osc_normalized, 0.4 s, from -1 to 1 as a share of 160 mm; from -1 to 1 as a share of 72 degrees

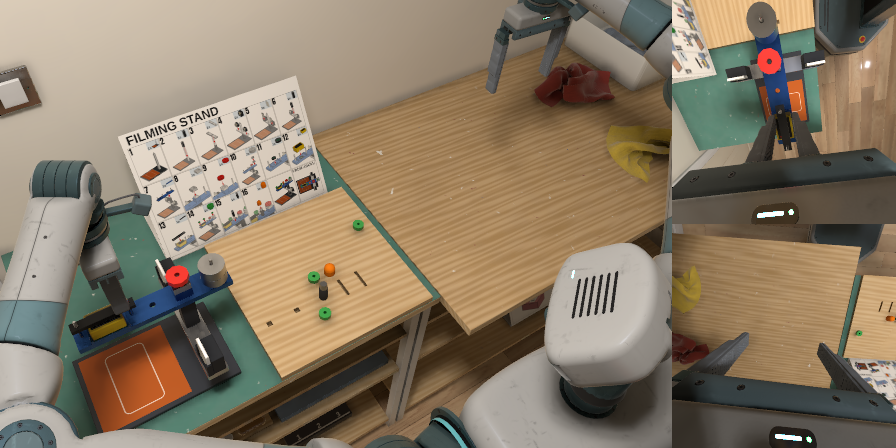R 682 -398 348, 0 0 -100, 0 100 0, 128. L 552 493 279, 0 0 -100, -100 -5 0, 30. Camera -92 431 1123, 57 -30 -76, -44 -90 2

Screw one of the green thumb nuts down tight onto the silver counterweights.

[0.001, -0.002, -0.001, 0.000, 0.000, 0.000, -1.00, -0.060, -0.575, 0.061, 0.000, 0.002, -0.066, 0.35]
